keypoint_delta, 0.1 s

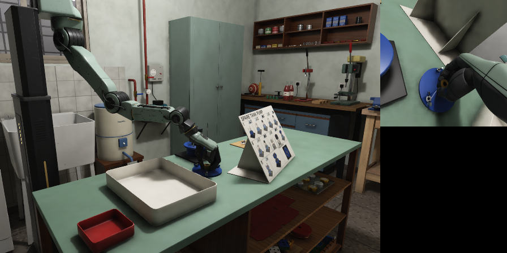R 79 429 1090, 0 100 0, 98 0 -18, 18, tips 19 36 148, 31 71 150, 8 76 150, -13 51 67. Base. Camera 457, 0 22 98, 100 0 0

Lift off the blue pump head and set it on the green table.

R500500500515500497486500502t502520494i498491497m500490496r500499501 B500500500
